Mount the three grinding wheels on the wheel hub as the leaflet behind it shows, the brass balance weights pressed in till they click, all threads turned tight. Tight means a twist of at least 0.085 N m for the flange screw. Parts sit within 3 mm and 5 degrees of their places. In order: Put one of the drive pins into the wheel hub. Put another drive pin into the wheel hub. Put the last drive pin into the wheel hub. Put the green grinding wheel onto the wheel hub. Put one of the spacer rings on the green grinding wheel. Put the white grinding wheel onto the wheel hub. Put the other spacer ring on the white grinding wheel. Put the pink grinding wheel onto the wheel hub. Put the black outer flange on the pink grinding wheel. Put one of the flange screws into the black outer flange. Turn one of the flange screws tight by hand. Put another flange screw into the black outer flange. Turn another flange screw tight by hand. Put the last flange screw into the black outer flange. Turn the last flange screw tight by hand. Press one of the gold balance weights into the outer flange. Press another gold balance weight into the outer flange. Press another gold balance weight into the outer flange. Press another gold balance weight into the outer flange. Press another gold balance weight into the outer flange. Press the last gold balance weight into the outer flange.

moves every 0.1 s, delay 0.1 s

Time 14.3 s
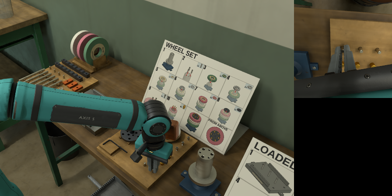C538 R506698403500600500410500543007

R504450498
R509437498
R518429497
R528429495
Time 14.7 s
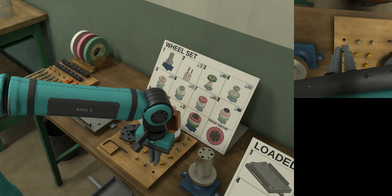C538 R508685402500600500410500543007

R542436493
R553445491
R563458490
R568470489
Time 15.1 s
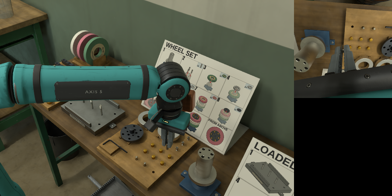C538 R519664401500600500410500543007

R563483490500500500500
R552493491
R533502494
R516508496
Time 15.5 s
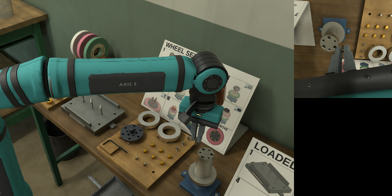C538 R539656398499600500410499543007

R505508498
hold
R499501500
hold
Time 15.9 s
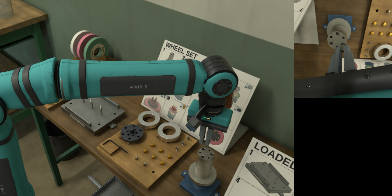C538 R544659397500600500410500543007

hold
hold
R499501499
R499503499500500501500
R499505499
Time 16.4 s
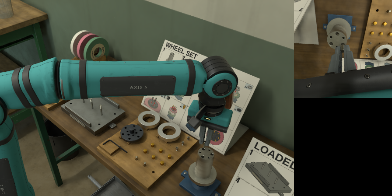C538 R544659397500600500410500543007

R499505500
R498506500
R498506500
R498506500
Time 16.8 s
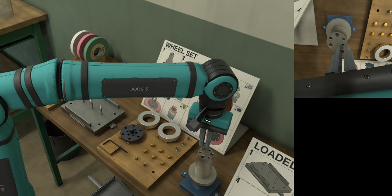C538 R544661397499600500410499543007

R499506499
R499506499
R499506499
hold
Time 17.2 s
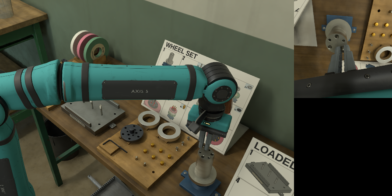C538 R544664397499600500410499543007

hold
hold
R499499500500500500510
R499499500500500500508
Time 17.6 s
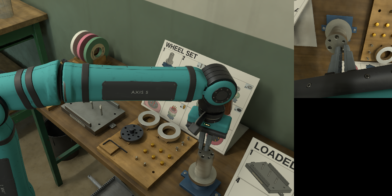C538 R544665397499600500410499543008

hold
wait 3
R498497499
R498492499
R497484500
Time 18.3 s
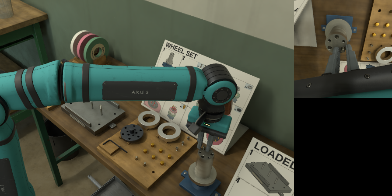C538 R544665397499600500410499543015

R490478502
R479476505500500500505
R460483510
R444492515
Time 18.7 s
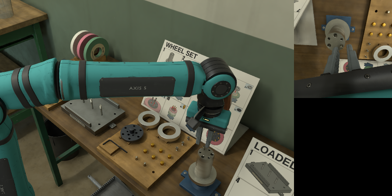C538 R542660398499600500410499543020

R432504518
R428513520500500499500
R430526518
R435536517
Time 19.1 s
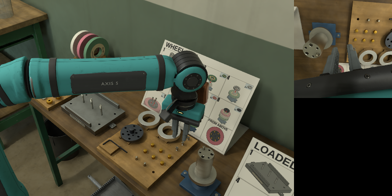C538 R523659403499600500410499543020

R444549514501500500500
R455558512
R468565508
R479566505
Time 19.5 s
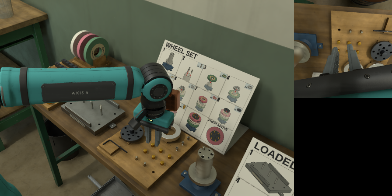C538 R504673408500600500410500543020

R489556503
R494541501
R497523500
R498511499
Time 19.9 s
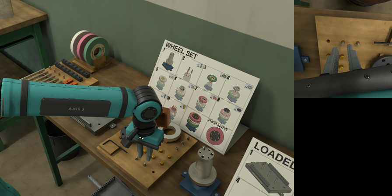C538 R499692409500600500410500543020

hold
hold
hold
R500503500
R500508500
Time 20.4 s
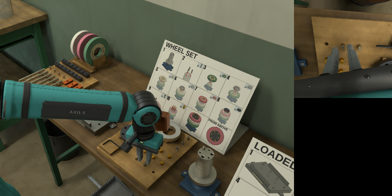C538 R499695409500600500410500543020

R500512500
R499512499
R499508499
R499504499
